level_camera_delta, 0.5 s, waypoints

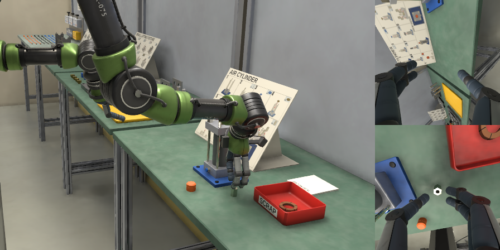R 154 519 1153, 0 100 1, 27 1 -96, 32, tips 0 -25 146, 12 24 146, -12 24 147. L -170 382 1393, 67 56 48, -64 77 0, 80, tips 0 49 145, 12 -48 147, -12 -48 147. Base. Camera 569, 1 30 95, 100 -4 0

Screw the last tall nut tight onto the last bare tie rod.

R499529504499491499499t500500500i500500500m500500500 L500500500500500500501t500500500i500500500m500500500 B500500500
